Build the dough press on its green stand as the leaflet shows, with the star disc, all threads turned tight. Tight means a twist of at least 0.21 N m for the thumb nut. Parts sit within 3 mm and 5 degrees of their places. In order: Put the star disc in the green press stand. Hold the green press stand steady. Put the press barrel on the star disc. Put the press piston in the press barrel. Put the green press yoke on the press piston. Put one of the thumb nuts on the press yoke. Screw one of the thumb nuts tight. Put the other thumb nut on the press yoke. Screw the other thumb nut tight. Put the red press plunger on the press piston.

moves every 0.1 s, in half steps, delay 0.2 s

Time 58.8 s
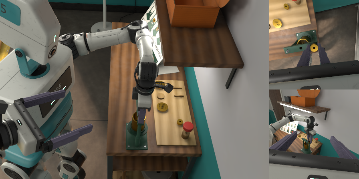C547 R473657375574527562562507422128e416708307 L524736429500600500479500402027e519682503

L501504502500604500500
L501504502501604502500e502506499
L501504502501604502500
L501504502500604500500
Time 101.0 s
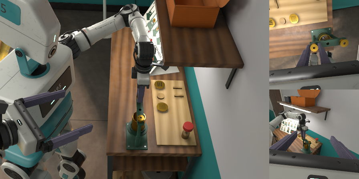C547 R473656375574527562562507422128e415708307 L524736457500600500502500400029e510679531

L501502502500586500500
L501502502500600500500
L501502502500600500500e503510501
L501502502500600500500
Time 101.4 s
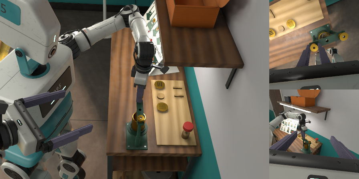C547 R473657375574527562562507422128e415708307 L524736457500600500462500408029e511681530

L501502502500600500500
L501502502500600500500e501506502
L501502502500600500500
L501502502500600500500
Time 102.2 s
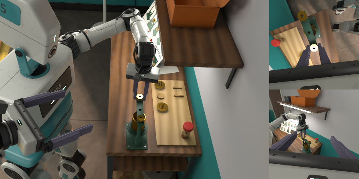C547 R473656375574527562562507422128e415708307 L523736457500600500404500526029e512685530

L501500502500600500500
L501500502500600500500
L501500502500600500500
L501500502499598498500e500504500
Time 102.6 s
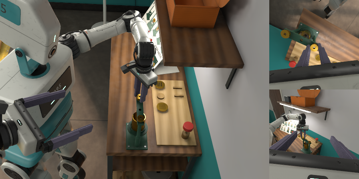C547 R473656375574527562562507422128e415708307 L523736457500600500449500586029e512687529

L501500502499598498500
L501500502500600500500
L501500502500600500500
L501500502500600500500e502506499
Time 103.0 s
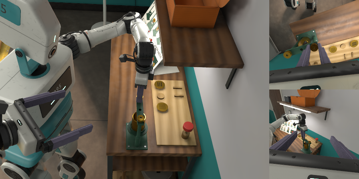C547 R473656375574527562562507422128e415708307 L523736457500600500532500595029e513689529

L501500502500594500500
L501500502500558500500
hold
hold
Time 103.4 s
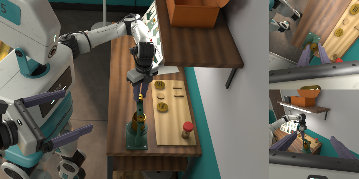C547 R473656375574527562562507422128e415708307 L523736457500600500586500551029e514691529

hold
L501500502500500500510
L501500502500500500507
hold
hold
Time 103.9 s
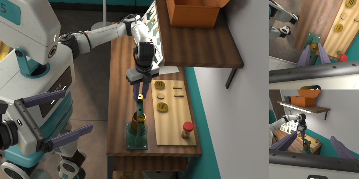C547 R473656375574527562562507422128e415708307 L523736457500600500588500548029e514691529

hold
hold
L500500500500476500500
L500500500500434500500
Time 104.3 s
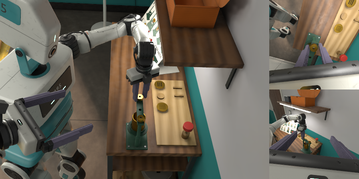C547 R473656375574527562562507422128e415708307 L524736458500600500588500548036e514691529

L500500500500406500500e496486502
L500500500500398500500
L499498498500398500500
L499500498500398500500
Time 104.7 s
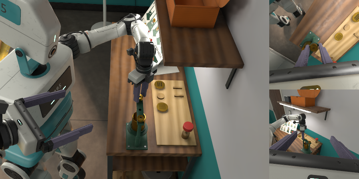C547 R473656375574527562562507422128e415708307 L524736458500600500560500580036e513689529

L500500500500398500500
L500500500500398500500e496486505
L500500500498398501500
L500500500498398501500
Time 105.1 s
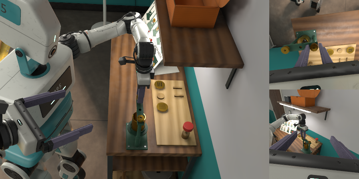C547 R473656375574527562562507422128e415708307 L524736457500600500485500599036e513688529

L500500500500400500500
L500500500500400500500
L500500500500398500500e496484500
L500500500500398500500
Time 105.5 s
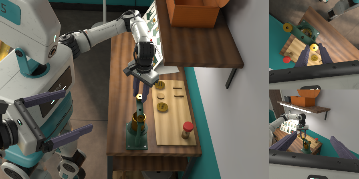C547 R473656375574527562562507422128e415708307 L524736457500600500414500552036e512685530

L500500500500398500500
L500500500500398500500
L500500500500398500500
L500500500500398500500e496490502
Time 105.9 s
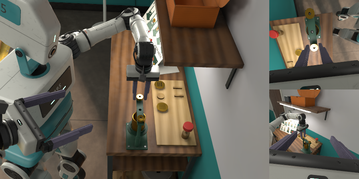C547 R473656375574527562562507422128e415708307 L524736458500600500403500476036e511683530

L500500500500398500500
L500500500500398500500
L500500500500398500500e495486503
L500500500500398500500
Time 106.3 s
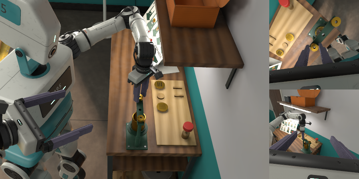C547 R473656375574527562562507422128e415708307 L524736458500600500441500419036e511681530

L500498500500398500500
L500500500500398500500
L500500500500398500500
L500500500500400500500e494484501
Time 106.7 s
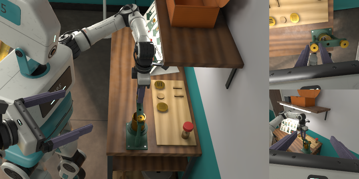C547 R473656375574527562562507422128e415708307 L524736458500600500525500403036e510679531

L500500500500422500500
L500500500500464500500
L500500500500492500500
hold
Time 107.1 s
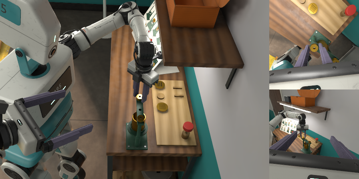C547 R473656375574527562562507422128e415708307 L524736458500600500578500437036e509676531

L500500500500500500464
hold
hold
hold
hold
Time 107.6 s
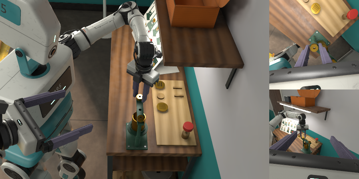C547 R473656375574527562562507422128e415708307 L524736457500600500579500438027e509676531

hold
L500500500500524500500
L500500500500566500500
L500500500500594500500
L498500501500602500500
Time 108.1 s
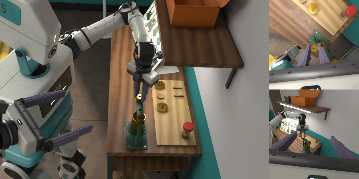C547 R473656375574527562562507422128e415708307 L524736457500600500569500427027e509677531

L498500501500602500500e503508501
L498500501500604500500
L498500501500604500500
L499500503500602500500
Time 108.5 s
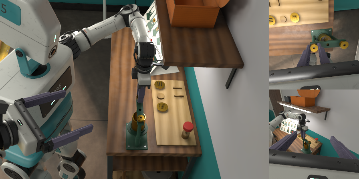C547 R473656375574527562562507422128e415708307 L524736457500600500498500400027e510679531

L499500503500602500500e501506502
L499500503500604500500
L499500503500604500500
L499500503500602500500
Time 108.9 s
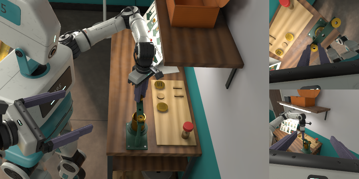C547 R473657375574527562562507422128e415708307 L524736457500600500421500439027e511682530

L500500504500602500500e501506502
L500500504500604500500
L500500504500604500500
L502500504500602500500
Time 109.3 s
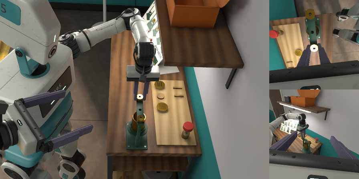C547 R473656375574527562562507422128e415708307 L523736457500600500400500504027e512684530

L502500504500602500500
L502500504500602500500e500502500
L502500504500602500500
L502500504499602498500
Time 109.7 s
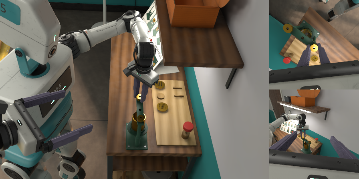C547 R473656375574527562562507422128e415708307 L523736457499600499433500574027e512686530

L504500503499604498500
L504500503499604498500
L504500503499602498500e500502500
L503500501499602498500
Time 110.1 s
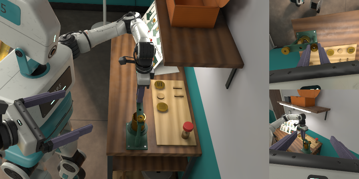C547 R473656375574527562562507422128e415708307 L523736457499600500516501599027e513689529

L503500501499602498500
L503500501499604498500
L503500501499580498500
L503500501499536498500
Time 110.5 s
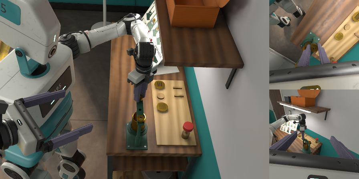C547 R473656375574527562562507422128e415708307 L523736457499600500581501558027e513690529

hold
hold
L502500499500500500510
hold
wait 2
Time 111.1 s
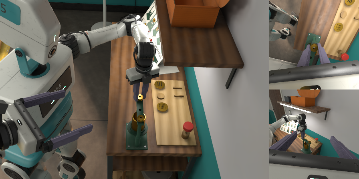C547 R473656375574527562562507422128e415708307 L523736457499600500590501544027e514691529

hold
hold
L500500500500492500500
L500500500500454500500
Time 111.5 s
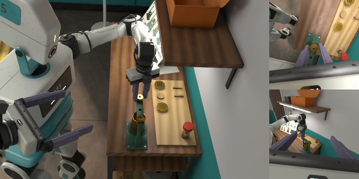C547 R473656375574527562562507422128e415708307 L524736457499600500590501544037e514691529

L500500500500412500500e496486505
L498500501500394500500
L498500501500392500500
L500500500500392500500
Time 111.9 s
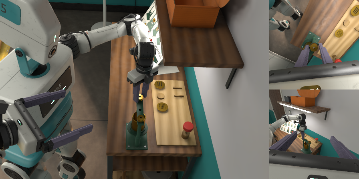C547 R473656375574527562562507422128e415708307 L524736457500600500561500579037e513689529

L500500500500392500500
L500500500500392500500e496488502
L500500500500390500500
L500500500498390501500
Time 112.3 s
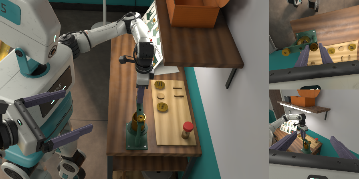C547 R473656375574527562562507422128e415708307 L524736457500600500483500598037e513687530

L500500500498392501500
L500500500500392500500e496486502
L500500500500392500500
L499500498500392500500
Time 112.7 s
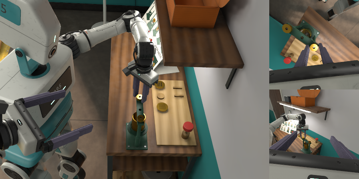C547 R473656375574527562562507422128e415708307 L524736458500600500415500553037e512685530

L500500500501392502500
L500500500500392500500e495486503
L500500500500390500500
L500500500500390500500
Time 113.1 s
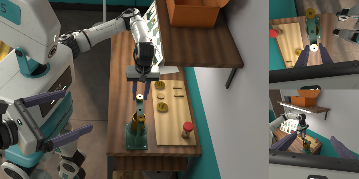C547 R473656375574527562562507422128e415708307 L524736457500600500404500472037e511683530

L500500500500392500500
L500500500500392500500
L500500500500392500500e495484503
L500500500500392500500
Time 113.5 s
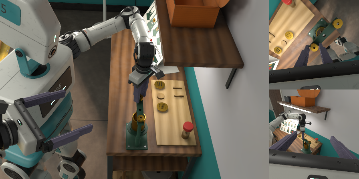C547 R473656375574527562562507422128e415708307 L524736457500600500456500410037e511681530

L500500500500392500500
L500500500500392500500
L500500500500392500500
L500500500500392500500e494484501
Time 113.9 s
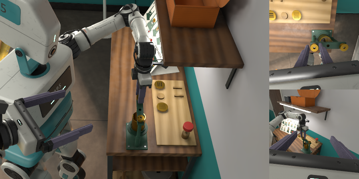C547 R473656375574527562562507422128e415708307 L523736457500600500528500404037e510679531

L500500500500398500500
L500498500500438500500
L500500500500480500500
hold
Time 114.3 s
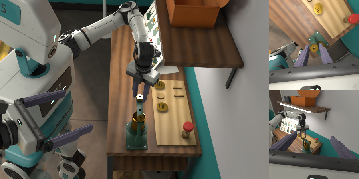C547 R473656375574527562562507422128e415708307 L523736457500600500591500459037e509676531

L500500500500500500463
hold
hold
hold
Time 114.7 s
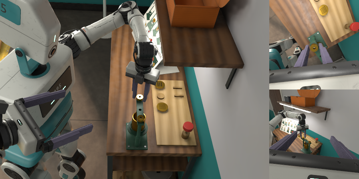C547 R473656375574527562562507422128e415708307 L524736458500600500593500463037e509676531

L500500500500508500500
L500500500500546500500
L500500500500588500500
L500500500500606500500e504508498
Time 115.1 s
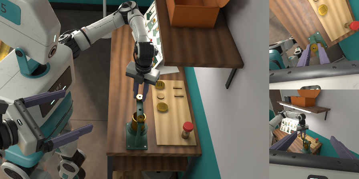C547 R473656375574527562562507422128e415708307 L524736457500600500586500449027e509677531

L500500500500608500500
L500500500500608500500
L498500501500608500500
L498500501500608500500
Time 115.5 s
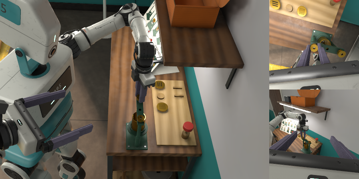C547 R473656375574527562562507422128e415708307 L524736457500600500531500405027e510678531

L499500503500610500500e502506499
L499500503500610500500
L499500503500608500500
L499500503500608500500
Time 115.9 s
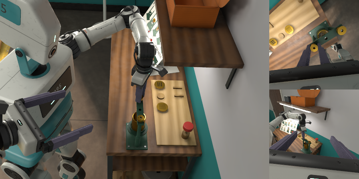C547 R473657375574527562562507422128e415708307 L524736457500600500450500413027e511681530

L499500503499608498500e501508502
L499500503499608498500
L500500504500610500500
L500500504500610500500
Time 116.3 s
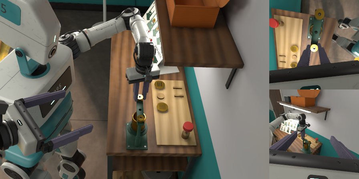C547 R473657375574527562562507422128e415708307 L524736457500600499402500479027e511683530

L502500504502608499500e502504499
L502500504502608499500
L502500504500608500500
L502500504500608500500
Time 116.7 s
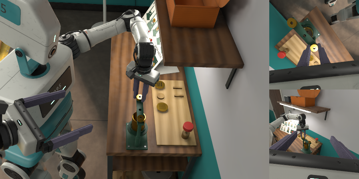C547 R473656375574527562562507422128e415708307 L523736457500600500419500559027e512685530

L502500504499608498500e501504497
L504500503499608498500
L504500503499608498500
L503500501499608498500
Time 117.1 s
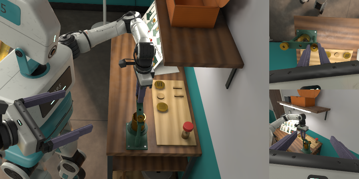C547 R473657375574527562562507422128e415708307 L523736457499600500500500600027e513688529

L503500501499610498500
L503500501499610498500e500502500
L503500501499600498500
L503500501499562498500
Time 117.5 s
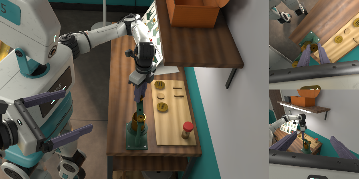C547 R473656375574527562562507422128e415708307 L523736457499600500574500567027e513690529

hold
hold
L503500501500500500500
hold
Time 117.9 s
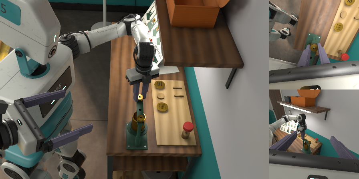C547 R473656375574527562562507422128e415708307 L523736457500600500590500544027e513690529

hold
L503500501500498500510
hold
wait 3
L500500500
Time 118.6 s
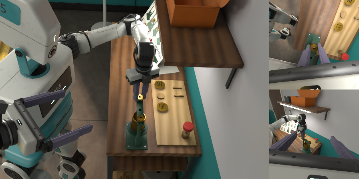C547 R473656375574527562562507422128e415708307 L523736457500600500590500544027e513691529

L497500499500492500500
L497500499500454500500
L500500500500412500500
L500500500500394500500
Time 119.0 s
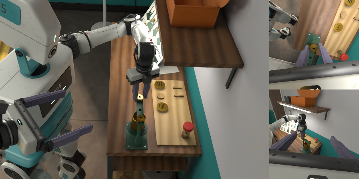C547 R473656375574527562562507422128e415708307 L524736457500600500586500551037e513690529

L500500500500392500500e496486505
L500500500500392500500
L500500500500392500500
L500500500500392500500
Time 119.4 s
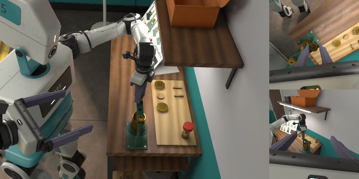C547 R473657375574527562562507422128e415708307 L524736457500600500534500594037e513689529

L500500500498390501500
L500500500498390501500e496488505
L500500500500392500500
L500500500500392500500
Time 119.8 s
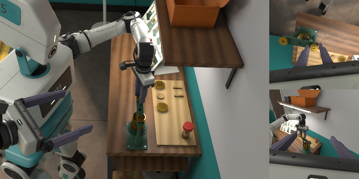C547 R473656375574527562562507422128e415708307 L524736458500600500443500582037e512686530

L500500500500392500500
L500500500500392500500e495484503
L499500498500392500500
L500500500500392500500
